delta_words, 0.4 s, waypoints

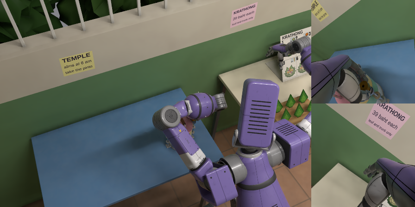R 624 1208 1236, 0 100 0, -40 0 92, 96, tips 15 -12 123, 21 106 124, 4 106 125, -13 107 122. L 172 1317 939, 0 100 0, 92 0 -40, 18, tips 16 -30 124, 24 -63 125, 6 -63 124, -10 -40 63. Base. Camera 1502, -2 79 62, 100 2 0

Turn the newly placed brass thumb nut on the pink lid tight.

R right 0t500500500i500500500r500500500 L right 0 cw 50 close 15t501482494i498511497m500509497r500500495
